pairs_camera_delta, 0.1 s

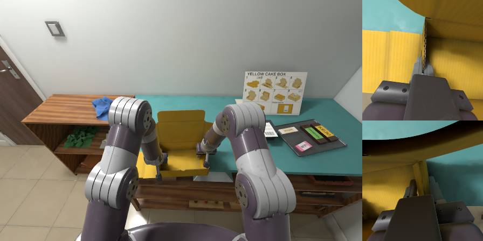R 116 190 843, -8 49 87, 100 1 9, 33. L -111 214 822, 0 32 95, 100 2 -1, 7. Base. Camera 1541, 0 -72 -69

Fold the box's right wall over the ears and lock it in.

R: position x=+7 y=-2 z=-2 rotation rx=+4.3 ry=+0.6 rz=+0.1 grip=-4 | L: position x=+0 y=+5 z=+5 rotation rx=+0.3 ry=+0.0 rz=+0.1 grip=-7 | base forward=+0 left=+0 turn_left=+0.0
